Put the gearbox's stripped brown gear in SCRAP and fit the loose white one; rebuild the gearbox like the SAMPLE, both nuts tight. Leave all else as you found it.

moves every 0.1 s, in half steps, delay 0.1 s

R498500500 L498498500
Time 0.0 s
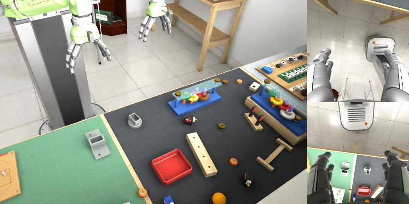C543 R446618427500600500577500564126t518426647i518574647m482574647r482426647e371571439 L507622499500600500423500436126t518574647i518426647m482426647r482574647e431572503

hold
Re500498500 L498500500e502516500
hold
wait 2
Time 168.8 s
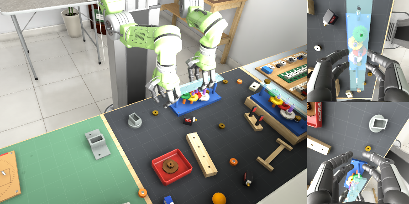C543 R517641404506600506425500566021t519481646i518519647m482519646r482481646e470597461 L555643436500600500450500587038t519526646i518473646m482473646r482526645e546593511

hold
R500498502 L501498504
hold
L500498502
R500500502
hold
R500498502
L500504502
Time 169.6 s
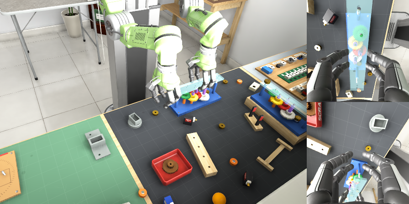C543 R517641404506600506425500566021t519481646i518519647m482519646r482481646e471597461 L555643436500600500450500587038t519526646i518473646m482473646r482527645e546593512

L500510500
L500512500
L498510500
L498512502
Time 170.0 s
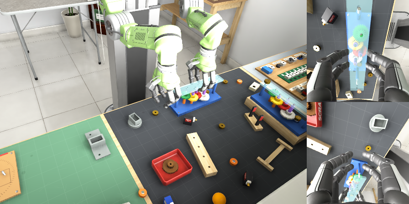C543 R517641404506600506425500566021t519481646i518519647m482519646r482481646e471597461 L555645436500600500450500587038t519526646i518473646m482473646r482526645e546594511

L498514502
L500514502
L500514502t500483495i500526491m500526492r500473490
L498510502t500494499i500509498m500509498r500490498
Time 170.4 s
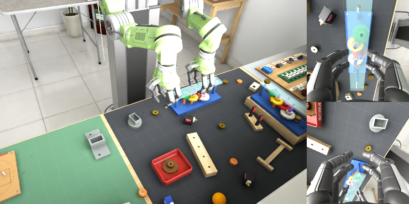C543 R517641404506600506425500566021t519481646i518519647m482519646r482481646e471597461 L555648436500600500450500587038t519526646i518473646m482473646r482526645e546595512

L498506502t500501500i500499500m500499500r500501500
L500502502t500501500i500499500r500501500
Lt500502500i500499500m500499500r500501500
Lt500502500i500499500m500499500r500501500
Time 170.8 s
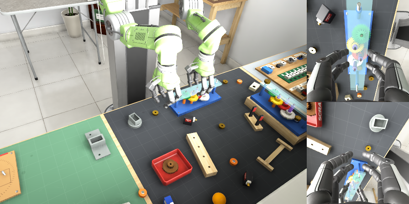C543 R517641404506600506425500566021t519481646i518519647m482519646r482481646e471597461 L555650436500600500450500587042t519529646i518471646m482471646r482529646e546595512

Lt500505500i500495500m500495500r500505500
Lt500506500i500493500m500493500r500507500
Li500495500m500495500
hold
R499502504t500497500i500503500m500503500r500497500 L498496502t500497501i500503501m500503501r500497501
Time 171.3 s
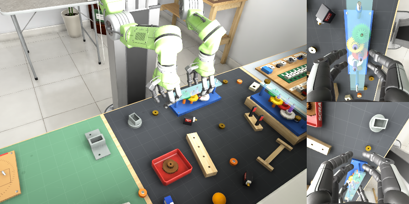C543 R517641404506600506425500566021t519481646i518519647m482519646r482481646e471597461 L555650436500600500450500587054t519535646i518465646m482465646r482535646e546595512

R495520517t500494500i500506500m500506500r500495500 L498474502500498500500t500491501i500509501m500509501r500491501
R489540532498500502500r500495500 L501454506500494500500t500498500i500504500m500504500r500496500
R484560547 L510456523500480500500t500489497i500517496m500517496r500484496
R481568554496500503500e480518528 L521472541500460500500t500495500i500504500m500504500r500497500e501494528
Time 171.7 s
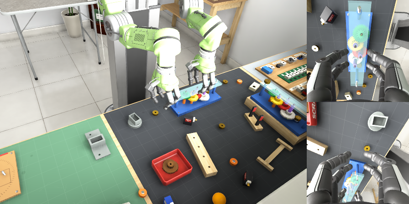C543 R516645407505600506425500566031t519476646i518523647m482523646r482477646e469599464 L555645436500600500448500586043t519529647i518470647m482470647r482530647e546593512

R484558547e471522542 L535492563502436500500i500503501m500503501r500497501e498498549
R489538532496500501500e479518530 L545508582504416497500t500494499i500509498m500509498r500491499e494494562
R495518517e490510514 L550516589504406497500t500501500i500499500m500499500r500500501e489492567
Re497502505 L550518591504402499500t500502500e484490562
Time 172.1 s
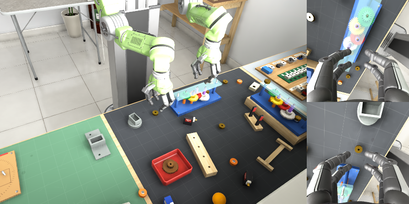C543 R513657416503600504425500566033t519475646i518525647m482525646r482476646e463604473 L562643449500600501416500555029t519523646i518478646m482478646r482523646e545592523

L550518589506402499500t500503501r500505501e479492554
R500500500 L547520583506404499500
L538534566504420499500
L528548546504444499500
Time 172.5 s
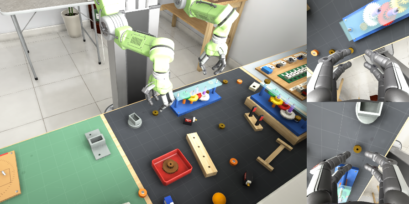C543 R513658417503600504425500566033t519475646i518525647m482525646r482476646e462604474 L574648469498600504403499477033t519524646i518475646m482476646r482524646e539590536

L517550526504470497500
L506542511502488498500
L501524504
hold
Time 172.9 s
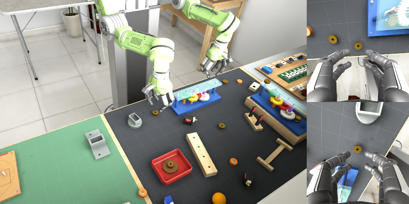C543 R513658417503600504425500566033t519475646i518525647m482525646r482476646e462604474 L577657474497600505409500458033t519524647i518475646m482476646r482524646e539592537

L498500500
hold
hold
hold
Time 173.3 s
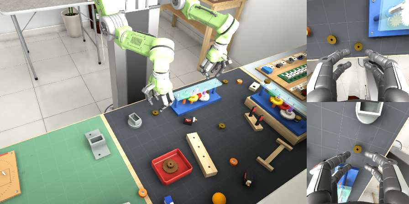C543 R513658417503600504425500566033t519475646i518525647m482525646r482476646e462604474 L577658474498600505409500458033t519524647i518475646m482476646r482524646e538592537

R498516500 L498514498
R498532500 L497532496
R500536500 L500538498
R500532502t500502500i500497500m500498500r500502500 L498534500t500497500i500502500m500502500r500498500
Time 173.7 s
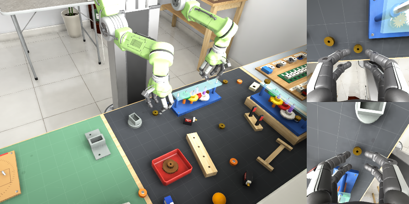C543 R513664417503600504425500566033t519475646i518525647m482525646r482476646e462605474 L577664474498600505409500458033t519524647i518475646m482476646r482524646e539594536

R498522502t500505500i500495500m500496500r500504500 L498522502t500495500i500504500m500504500r500495500
R498512502i500495500r500504500 L498510502t500495500i500504500
Rt500505500i500495500m500496500r500504500 L498504502t500495500i500504500m500504500r500495500
Rt500505500i500495500m500496500r500504500 Lt500496500i500504500m500504500r500495500
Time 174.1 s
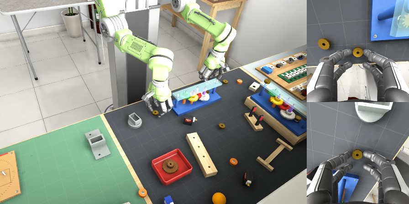C543 R513667417503600504425500566024t519480646i518520647m482521646r482480646e462606474 L577667474498600505409500458024t519519647i518479646m482479646r482520646e539595536

R500500500m500496500r500504500 Li500504500
Rt500503499i500494498m500496499r500504499 Lt500499500i500501500m500499500r500499500
Rt500510496i500482493m500486495r500514495 Lt500492497i500511496m500509497r500490496
Rt500517492i500472487m500477489r500523489 Lt500484493i500522491m500520492r500480491
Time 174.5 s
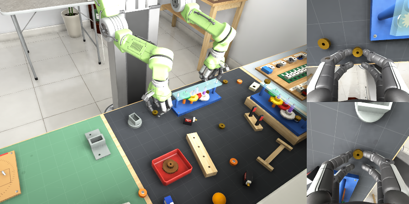C543 R513667417503600504425500566021t519482647i518519647m482516646r482484646e462606474 L577667474498600505409500458022t519518647i518480647m482481646r482516646e539595536

Rt500519491i500472486m500478489r500522489 Lt500479490i500529486m500526488r500475487
R498500500t500520491i500472487m500486493r500514493 L500498500t500481491i500527487m500517491r500483491
Rt500518493i500474489m500489496r500511496 Lt500482493i500526489m500512495r500488495
Rt500517493i500475490m500490496r500510496 Lt500484494i500524491m500510496r500490496
Rt500516493i500477490m500491496r500509496 Li500523491m500509496r500491496
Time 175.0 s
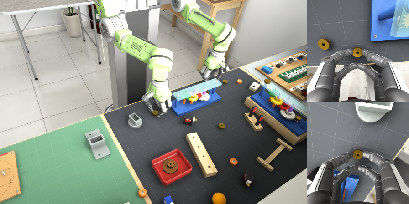C543 R513667417503600504425500566018t519483646i518517646m482506642r482494642e462606474 L577667474498600505409500458018t519516646i518482646m482493642r482504642e539595536

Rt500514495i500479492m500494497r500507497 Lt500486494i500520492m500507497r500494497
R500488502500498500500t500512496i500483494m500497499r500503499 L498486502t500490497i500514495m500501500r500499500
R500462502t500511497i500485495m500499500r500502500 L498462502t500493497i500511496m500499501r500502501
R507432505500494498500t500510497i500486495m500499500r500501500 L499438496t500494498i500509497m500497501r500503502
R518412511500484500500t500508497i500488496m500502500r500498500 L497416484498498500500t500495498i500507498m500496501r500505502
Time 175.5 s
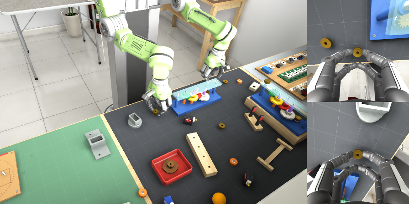C543 R513662417503600504424500565019t519483647i518518647m482507643r482494643e462604474 L577662474498600505409500458019t519517647i518481646m482492643r482506643e539593536

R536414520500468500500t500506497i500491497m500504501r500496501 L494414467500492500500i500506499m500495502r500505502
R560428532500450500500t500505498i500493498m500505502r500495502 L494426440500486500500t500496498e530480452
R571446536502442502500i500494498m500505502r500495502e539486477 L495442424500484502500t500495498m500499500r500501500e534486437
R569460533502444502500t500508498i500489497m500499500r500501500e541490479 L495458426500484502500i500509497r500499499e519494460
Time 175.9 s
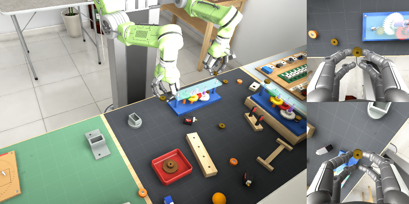C543 R521646421503600504411501546020t519482647i518518647m482510644r482490644e466601471 L576646466498600504412500453020t519516647i518480647m482487645r482511645e542589532

R553480523502456500500t500510497i500486496m500495498r500505498e524496488 L494478444500488500500t500493498i500512496m500504499r500496499e520488452
R531498517502472500500t500511496i500485495m500493497r500507497 L496498466502492500500t500491497i500514495m500506498r500494498
R514506512500486500500t500509497i500487496m500497499r500503499 L495506485t500489496i500515494m500507497r500493497
R503504506500494498500t500507498i500490497m500502501r500498501 Lt500491497i500513495m500503499r500497499
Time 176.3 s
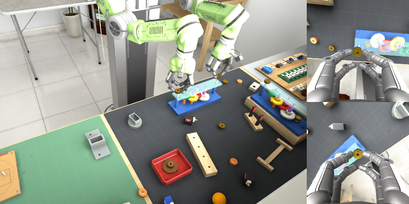C543 R532642426500600505401500515019t519483647i518518647m482508643r482493643e473599468 L575642453498600505417501445020t519517647i518481647m482490644r482508644e547586521

Rt500506498i500491497m500504502r500496502 L498498500498500500500t500493497i500510496m500499500r500501500
Rt500505498i500493498m500505502r500495502 Lt500494498i500508497m500497501r500503501
Rm500505501r500495501 Lt500495499i500507498m500496502r500504502
R498502502t500504498i500495498m500504501r500496501 L500504500t500494498i500508498m500497501r500503501
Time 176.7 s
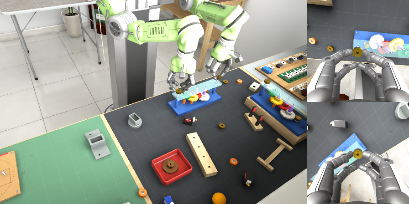C543 R533642427501600505401500513020t519482647i518518647m482511645r482490645e473600468 L575642453497600504417500444020t519517647i518481646m482491643r482507643e547587521

R498506502t500504499m500503501r500497501 L498510500t500493498i500509497m500499500r500501500
R498510502t500506498i500491497m500499500r500501500 L498512500t500494498i500508498m500499500r500501500
R500510502t500509497i500486496m500493498r500507498 L498514502t500495498i500507498m500499500
R502510502500526500500t500511496i500484494m500491496r500509496 L503510504498526500500m500498501r500502501
